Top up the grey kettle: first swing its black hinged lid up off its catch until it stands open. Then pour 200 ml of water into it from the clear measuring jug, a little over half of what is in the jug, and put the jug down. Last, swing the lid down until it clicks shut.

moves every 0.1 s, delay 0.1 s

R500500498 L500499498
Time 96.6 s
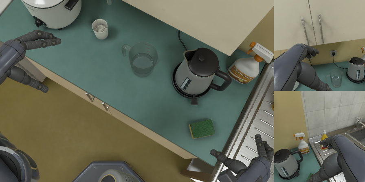C574 R562666262490577563595489528096t515488623i521606624m504606625r487607622l472604602e486681234 L447641307561578513474535410096t515512623i521394624m504394625r487393622l472396602e378681286

R500501498 L500501498
R500505498e500506500 L500505498e500506500
R500510498e500511500 L500510498e500511500
R500516498e500516500 L500515498e500516501
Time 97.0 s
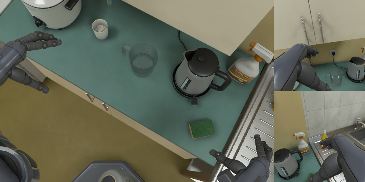C574 R562669261490577563595489528096t515488623i521606624m504606625r487607622l472604602e486684234 L447644307561578513474535410096t515512623i521394624m504394625r487393622l472396602e378684286

R500520499e499520499 L500520498e501521500
R500524499e498524498 L500524498e502526498
R500523498e499524498 L500523498e502525498
R500522497e499522498 L500521498e501523499
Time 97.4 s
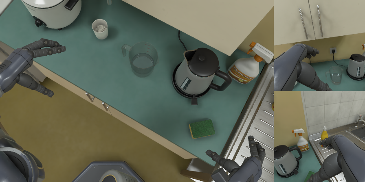C574 R562679262490577563595490528096t515488623i521606624m504606625r487607622l472604602e486693233 L447654307561578513474535410096t515512623i521394624m504394625r487393622l472396602e379695286

R500519498e500519500 L500518498e500520500
R500518498e500519500 L500518498e500519500
R500517498e500519501 L500518498e500519501
R500519498e500520500 L500519498e500520501
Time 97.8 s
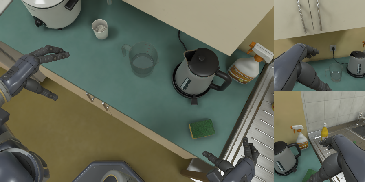C574 R562688261490577563595489528096t515488623i521606624m504606625r487607622l472604602e486702233 L447663307561578513474535410096t515512623i521394624m504394625r487393622l472396602e379704285

R500520499e500521500 L500519498e500521500
R500519499e500520500 L500518498e500520500
R500519498e500519500 L500519498e501520500
R500518498e500518501 L500518498e500519501
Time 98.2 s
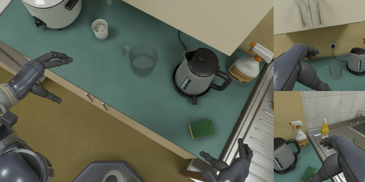C574 R562697262490577563595490528096t515488623i521606624m504606625r487607622l472604602e486711233 L447671307561578513474535410096t515512623i521394624m504394625r487393622l472396602e379712285

R500520498e500520500 L500519498e500520500
R500520498e500520500 L500519499e500521500
R500519498e500520500 L500520499e501521500
R500519499e500520500 L500519498e500520500
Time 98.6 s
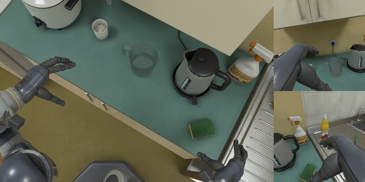C574 R562706261490577563595489528096t515488623i521606624m504606625r487607622l472604602e486720233 L447680307561578513474535410096t515512623i521394624m504394625r487393622l472396602e379721285

R500519499e500520500 L500518498e500519500
R500518498e500519500 L500518498e500519501
R500517498e501518501 L500517498e499517502
R500513498e502515504 L500513498e497512504
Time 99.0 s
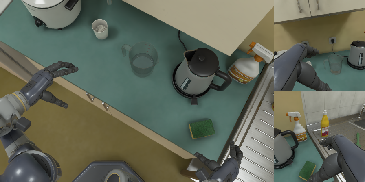C574 R562714261490577563595489528096t515488623i521606624m504606625r487607622l472604602e486729233 L447689307561578513474535410096t515512623i521394624m504394625r487393622l472396602e379730286

R500508499e502509503 L500507498e498507503
hold
hold
hold
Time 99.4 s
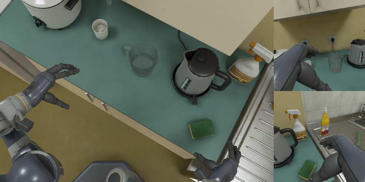C574 R562716262490577563595490528096t515488623i521606624m504606625r487607622l472604602e487731234 L447691307561578513474535410096t515512623i521394624m504394625r487393622l472396602e378731287

hold
L500500499
Rm500498500
R500500498i498500500m500481499r500489501l500498501
Ri496500500m500456485r500458494l502476507
Ri495500500m502446462r502437467l506446496
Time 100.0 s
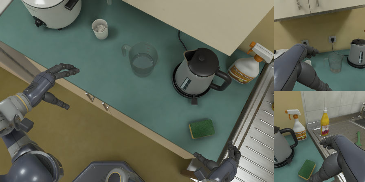C574 R562716261490577563595489528096t515488623i520606624m504592625r487598623l472602604e486731234 L447691307561578513474535410096t515512623i521394624m504394625r487393622l472396602e378731287

Rm502461457r503452448l507440467
Ri498500500m502484471l505464455
Rl501491466
Rm500499494l500501485
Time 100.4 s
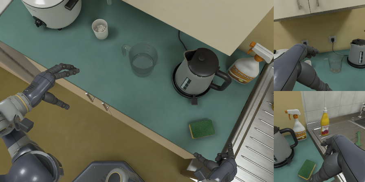C574 R562716261490577563595489528071t515488623i515605624m506544580r490540572l479537569e486731234 L447691307561578513474535410096t515512623i521394624m504394625r487393622l472396602e378731287

Rm500500495r500500498l500501496
Rr500500496l500501498 Lt507496501i500497499m500499500
Rr500500498 Lt537474501i501491496m500491499r500496499
Rr500500498 Lt557443487i503475486m500478495r499487495l497496497
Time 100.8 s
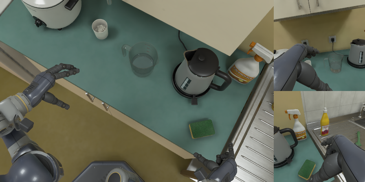C574 R562716261490577563595489528072t515488623i515606624m506543574r490540568l478539560e486731234 L447691307561578513474535410096t521509624i521392624m504393625r487393622l472396602e378731287

Lt548419466i505470479m500462483r497472485l494491493
Lt508415454i504473478m500466480r496470480l490484486
Rr500500499 Lt485442465m500480484l491484485
Lt480471483i501495495m501492492r498491492l495493493
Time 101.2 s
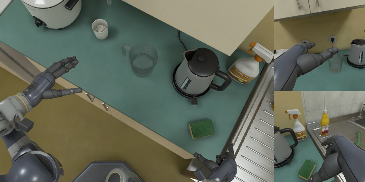C574 R562716261490577563595489528072t515488623i515606624m506543574r490540567l478539560e486731234 L447691307561578513474535410043t575415585i526362603m504352607r484362604l464385594e378731287

Lt488491496i499501501m500499499l498498497
Lt495506506i493525519m499521515r500511509l499502501
Lt493521512i490559527m499575519r502556521l502524513
Lt484535510i494579519m502600483r506593496l510562506
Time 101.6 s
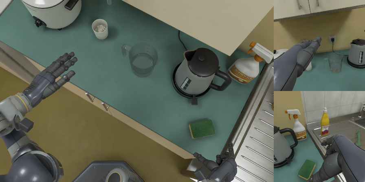C574 R562716261490577563595489528072t515488623i515606624m506543574r490540566l478539560e486731234 L447691307561578513474535410019t557403581i521375614m503364615r483366608l461384593e378731287

Lt472542500i498560505m503576454r507582456l515573475
Lt474535493i500531497m503530456r503541449l512549458
Ll507515468
Lt491510496i500503499l503501488
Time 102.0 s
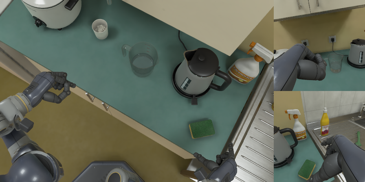C574 R562716261490577563595489528072t515488623i515606624m506543574r490540566l478539560e486731234 L447691307561578513474535410000t528449584i516447626m506456577r490460571l477462569e378731287

Rt500501500i500499500 Lr500500497l501500495
R500499501t500509502i500491502 L503500500t497502499i501504499m500500499l500499496
R500499504501501500500t500513501i500488501 L508501502499499499500i501504499
R499498508502501501500t500514501i500485501 L517503506498498497500
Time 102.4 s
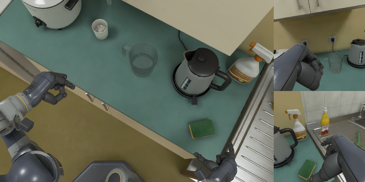C574 R562716262490577563596489528063t515493624i515599625m506543574r490540566l478539560e486731233 L448691308561578513475535410000t522455581i517450625m506457574r490460566l478462560e379731287

R499497512503502501500t500511500i500488500 L525504509497498496500
R499496516503503501500t500511500i500488500 L533505513496497495500
R498496521504504502500t500512500i500488500 L540506517496496494500
R498495526505504502500t500511500i500490500 L545507520495495493500e523502518
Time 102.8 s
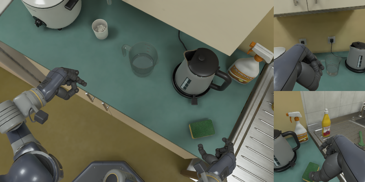C574 R561715269491574566597490524039t515509625i515582625m506543574r490540566l478539560e483731233 L460693313565575511480531407000t521455580i518452625m506457574r490460566l477461560e386732294

R498494530506504502500t500508500i500495500 L547508520494495493500e526502518
R497494532506505502500t500502500i500498500 L547508520495495493500e529503517
R497494533506506502500t500502500 L548508520495495492500e531504515
R497493534507506502500t500503499i500494499l501500499 L548508521494494492500e532504514
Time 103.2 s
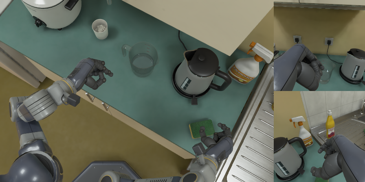C574 R560712284494568573598492516026t515518625i515575626m506543574r490540566l478539560e479730232 L482697323572569510490525404000t521455580i518452625m506457574r490460566l477461560e399733302

R497493534507506503500t500501500i500499500l501500500 L547508521494494492500e533504512
R497493534507505503500 L547508521495495492500e534505509
R497493534507505502500 L548509521495495493500e534504508
R497493533506506502500 L548509521494495493500e534502507
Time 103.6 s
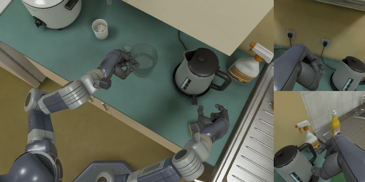C574 R559709300497561579600495507025t515519625i516574625m506543574r490540566l479539560e477728232 L503700333579561509499516401000t521455580i518452625m506457574r490460566l477461560e413734306

R497494532506505502500 L548508521494495492500e534501505
R498494528506505502500 L547508520494494492500e533500504
R498495524505504502500 L545508519495494493500
R498496519504503501500 L539506517496496494500
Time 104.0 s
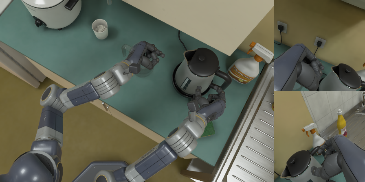C574 R558706314502554584600498499025t515519625i516574626m506543574r490540566l479539560e477724234 L524704342584553510508507401000t521455580i518452625m506457574r490460566l477461560e428733309

R499496514503503501500 L531505514496497494500
R499497510502502501500 L522503510497497496500
R499498506502501501500 L514502506498498497500
R499498503 L508500503
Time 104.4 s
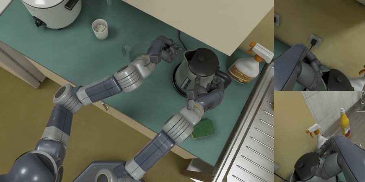C574 R558705321504551586600500496025t515519625i516574626m506543574r490540566l479539560e478723235 L537706348587548511512501401000t521455580i518452625m506457574r490460566l477461560e436733308

hold
R500499498 L500499499500499500500
hold
hold
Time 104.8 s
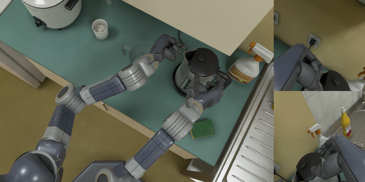C574 R558705322504550587600500495025t515519625i516574626m506543574r490540566l479539560e478723235 L538707349588547512513500401000t521455580i518452625m506457574r490460566l477461560e437733308

hold
hold
R500499497 L499498497e498497502
hold
hold
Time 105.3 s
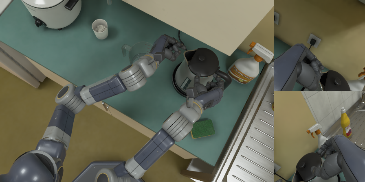C574 R558705322504550587600500495025t515519625i516574626m506543574r490540566l479539560e478723235 L538706349588547512513500401000t521455580i518452625m506457574r490460566l477461560e437732309

hold
R500500500t500496500i500505500 L503504499501500498500
R500501503499499500500t500489500i500511500 L506509499501500496500
R501501506498497500500 L509515499501500494500
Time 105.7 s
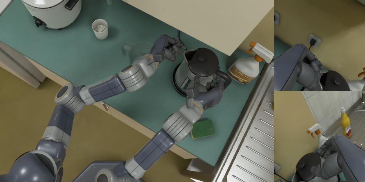C574 R557705322504550586600500496028t515517625i516577626m506543574r490540566l479539560e479722235 L539708349588545512513500401000t521455580i518452625m506457574r490460566l477461560e437735307

R501501508498496500500 L510518499501500493500
R501503510498496499500 L510519498501500494500
R500503513498495499500 L508516498501500495500
R500503515497494500500 L504512499501500496500
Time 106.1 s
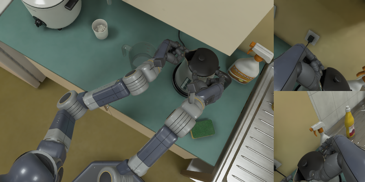C574 R558707327499553585600499501041t515508625i515585626m506543574r490540566l479539560e482720237 L544715349592537512513500401000t521455580i518452625m506457574r490460566l477461560e437743302

R500504516497493500500 L501509499500500498500e497505496
R501505516497493500500 L500508499
R501505516497494500500 L500508499
R501504514497494500500 L500508499
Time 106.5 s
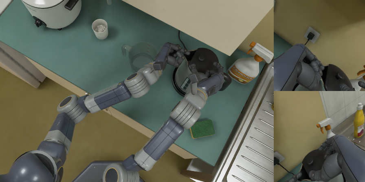C574 R558709335491557581599500512041t515508625i515585626m506543574r490540566l479539560e488717240 L544720349593534512513500401000t521455580i518453624m506457574r490460566l477461560e436745300

R501503512497495499500 L500508500
R500503510498496499500 L499511501i499498501
R500502509499497500500 L500514502
R501501506499498500500 L500516502i499497501
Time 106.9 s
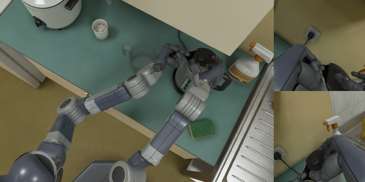C574 R557711340485561578598499519041t515508625i515585626m506543574r490540566l479539560e493714241 L544721349594533513513501401000t521456580i518454624m506457574r490460566l477461560e435746299

R501501504499498500500 L500518502
L500518502
R501501501 Li498495502
Li498494502
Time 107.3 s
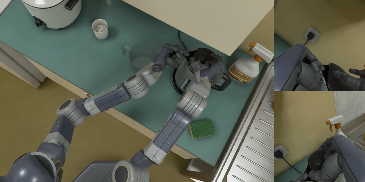C574 R557711341484561577598500521041t515508625i515585626m506543574r490540566l479539560e494713242 L544721349594532513513502401000t521456580i518456623m506457574r490460566l477461560e435747298

hold
hold
Li497492502
R501501502 Li497491503
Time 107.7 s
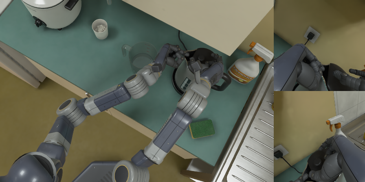C574 R557711341484561577598500521041t515508625i515585626m506543574r490540566l479539560e494713242 L544721349594532513513502401000t521456580i518456623m506457574r490460566l477461560e435747299

R501501503
hold
Li497491503
Li497490503
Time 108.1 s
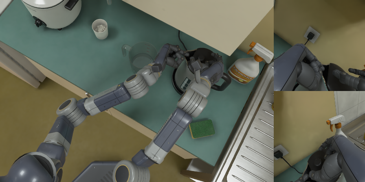C574 R558711342484561577598500521041t515508625i515585626m506543574r490540566l479539560e494713242 L544721349594532513513502401000t521456580i518456623m506457574r490460566l477461560e435747299

Li497488503
R500502501t500506500i500494500
R498506501t500511500i500488500 Li496488503
R497510501t500511500i500488500 Li497489503
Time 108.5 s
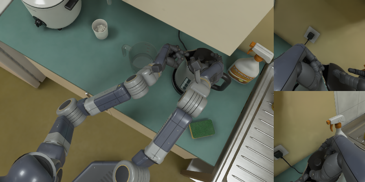C574 R557712342484561577598500521033t515513625i515578626m506543574r490540566l479539560e494714241 L544721349594532513513502401000t521456580i518455624m506457574r490460566l477461560e435747299

R498510501t500510500i500488500
R499508501t500509500i500488500 Li496488503
R500504501t500510500i500488500e496498500 Li496487503
Rt500511500i500494500e498497501
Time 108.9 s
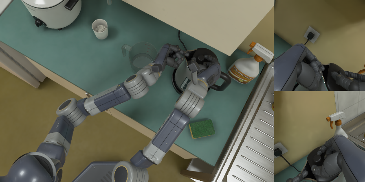C574 R556715342484561577598499521013t515526625i516563626m506543574r490540566l479539560e493715241 L544721349594532513513502401000t521456580i518454624m506457574r490460566l477461560e435747299

Rt500503499i500496499 Li496487503
Rt501510497i502487496m500500499r500501498l500500498 Li496487503
Rt502520492i504476490m500500497r500500497 Li496486503
Rt503529488i505471486r500500497l500500497
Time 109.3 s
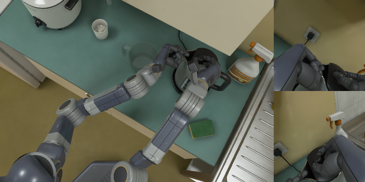C574 R557715342484562577598499521003t515532624i517557625m506543573r490540564l479539558e493715241 L544721349594532513513502401000t521456580i517454624m506457574r490460566l477461560e435747299

Rm500500497r500500497
Rt504526489m500500497r500500497l500500498 Li496485503
Rt504525490i504474488m500500497r500500497l500501498
Rt504523491i504476489m500500497r500500497l500501498
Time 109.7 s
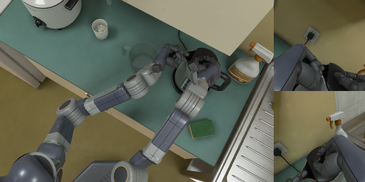C574 R557715342484562577598499521002t515533623i517557625m506544569r491540561l479540555e493715241 L544721349594532513513502401000t521456580i517454624m506457574r490460566l477461560e435747299

Rt503522492i503477490m500500497r500500497l500501498 Li496484504
Rt503520493i503480491m500500497l500501498
Rt503518494i503481492m500500497r499501498l500501498
Rt502516494i500482492l500501498 L501519503i496484503
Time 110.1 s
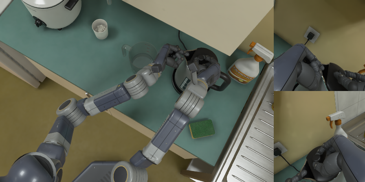C574 R556716342484562577598500521003t518533623i522557625m506544565r491540558l479541552e493715241 L544721349594532513513502401000t521456580i517452624m506457574r490460566l477461560e435747299

Rt500516495m500501498
R501498501501500501500t500515495i498482492r500502499
R501498501502500503500t501515495i500484493m500501499
R502497500502500504500t503513496i501486495
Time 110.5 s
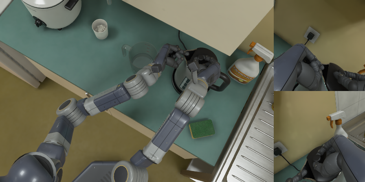C574 R556715343482561577598501521003t514532623i516556625m506545563r490542556l479542551e493714241 L544721349594532513513503401000t521456580i517452625m506457574r490460566l477461560e435747299

R503496498501500505500t505516495i502485494r499501499
R504493499501500507500i502485494
R504492498502500507500t507516495
R504493497502500506500i502486495 Li496485503
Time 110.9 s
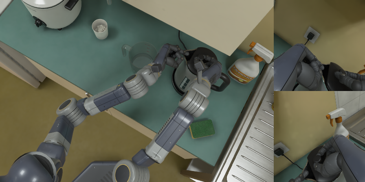C574 R557713342477558578597510522004t514532624i516556625m506545563r490543556l479542551e494711242 L544721349594532513513503401000t521456580i517452625m506457574r490460566l477461560e435747299

R503497499501500505500
R502498500500500503500
hold
hold
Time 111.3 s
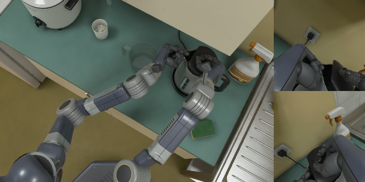C574 R557712342474555579597514522004t514531624i516556625m506545563r489543556l478542551e495710242 L544721349594532513513503401000t521456580i517451625m506457574r490460566l477461560e435747299

R502499499499500502500 L501513502i496486503
R503498499500500504500t507515495i502487495 L500507501
R505496498500499507500i502488496 L500498499i496487502e500494505
R506493496500499509500t507515496i502490497 L498488498
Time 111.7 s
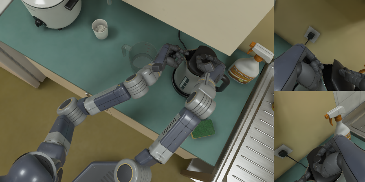C574 R558711342470552580595520523005t514530624i516555624m506545563r489543556l478542551e496709243 L544720349593534512513501401000t521456580i516447626m506457574r490460566l477461560e436745300

R507492495501498512500t507515496i501491497 L494481495499499500500i497492501
R508490493502498515500 L487478490500498499500i498497501
R509489492503497517500 L477481482501496500500i501509499
R509489492504497517500 L468487477501494500500i502515497e488507495
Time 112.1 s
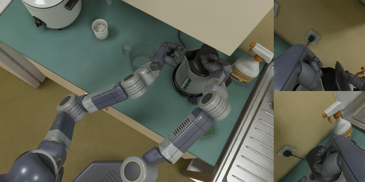C574 R561707341458541581588539527006t513530624i516556624m506545563r489543556l478542551e502703244 L538712345593534516517500401000t521456580i515442627m506457574r490460566l477461560e435744301

R509491492504496517500 L461496476500492499500i502510497e484514489
R510492493503496517500t509514496i501491497 L456506478500489499500e484522480
R512493492503495516500 L455517481500486500500e484527471
R513494491504495516500t510514496 L457525483500485500500e484530463
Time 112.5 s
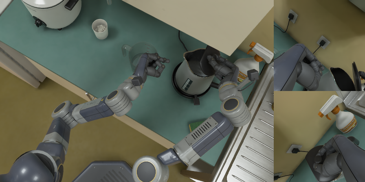C574 R565703338444523580574558535005t513530624i516556624m506545563r489543556l478542551e512697244 L520715337589533531533500405000t521456580i518454624m506457574r490460566l477461560e427753292

R513496491505495516500 L458528485501484500500i499498501e485531456
R513498491505495516500 L458529486501484499500e486531448
R512499491505495515500 L458529485500484499500e488529438
R511500492505495513500t504515495i501492497 L460528486500485500500
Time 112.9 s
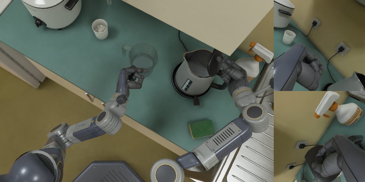C574 R571701335435502576555570545005t520531624i516556624m506545563r489543556l478542551e523695241 L500727332580532551554500416000t521456580i517452624m506457574r490460566l477461560e421767269

R508500493504497509500 L467523488500487500500
R505501494502498506500t499513496i501491497 L474518490501490499500
R504501496502498505500 L477515492501491499500
R503501497502498504500 L478515492500491500500
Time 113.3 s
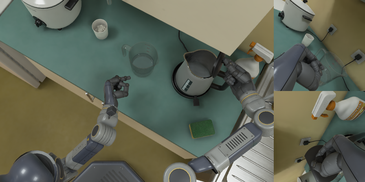C574 R574701334432490573545573551004t520532624i516557624m506545563r489543556l478542551e530695239 L487736329570531564567500426000t521456580i517452625m506457574r490460566l477461560e427771234

R503501497501499503500 L478515492500492500500
R501501497500499502500t498512496i501490497 L482513493500493500500
R500501498 L487509495500495500500
R499501499500500500500 L493505497
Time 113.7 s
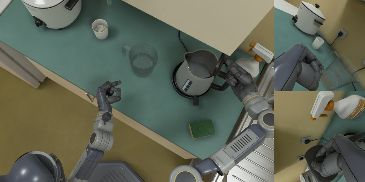C574 R575701333432487572541574553004t520531624i516557625m506545563r489543556l478542551e533695238 L480741326563531571575500433000t521456580i517452625m506457574r490460566l477461560e432766214

hold
L499500499
Rt497513496
hold
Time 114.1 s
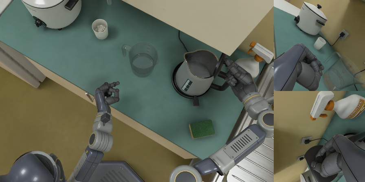C574 R575701333432487572541574553005t519531624i516556624m506545563r489543556l478542551e533695238 L479742326563531571575500434000t521456580i517452625m506457574r490460566l477461560e432765213

hold
Li500498500
Lt498502514i498482504m500498508r500500502
Rt496513496i502490497 Lt496519536i498453502m498483529r499496520l500501509
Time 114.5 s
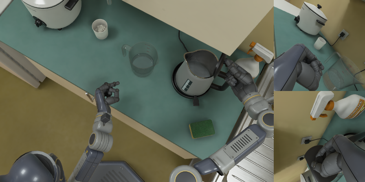C574 R575701333432487572541574553005t519531624i516556624m506545563r489543556l478542551e533695238 L479742326563531571575500434000t520456584i517447626m506456576r490460567l477461560e432765213

Lt496548539i502430487m497446539r497467545l498487536
Lt495571514i505443481m498425524r498430541l494447543
Lt496559493i505469483m500433502r499417513l492416511
Lt499533484i503490492l492434489
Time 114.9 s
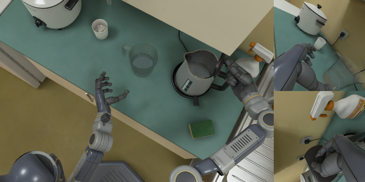C574 R575701333432487572541574552005t519531624i517556625m506545563r489543556l478542551e533695238 L479742326563531571575500434096t514524617i519376612m503382613r487393615l472408605e432765213

Rt495513496 Li502494495l499470483
Lt501504495r500493496l501492492
Ll501495494e497502504
Lr500499499e489505511
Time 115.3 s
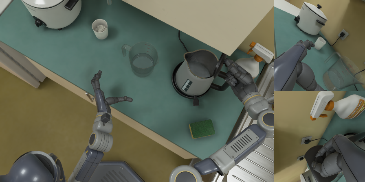C574 R575701333432487572541574552005t519531624i517556625m506545563r489543556l478542551e533695238 L479742326563531571575500434096t515536606i521370607m504370608r487369605l470377586e432766213

Le484507517
Le484507519
Le486506518
Rt494513496 Le488504516
